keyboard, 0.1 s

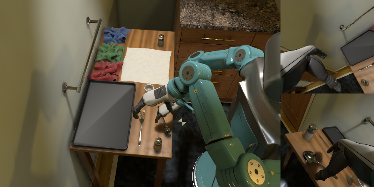R 122 1051 615, 0 100 0, -98 0 -19, 55, tips 16 -3 125, 15 91 127, 6 43 74. L 46 714 449, 0 100 0, 99 0 12, 96, tips 15 12 123, 21 -106 124, 4 -106 125. Base. Camera 1107, 0 81 59, 100 0 0

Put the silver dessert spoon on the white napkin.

R> f1 w1 x8 thumb 0 1 -1 index 0 -4 -6
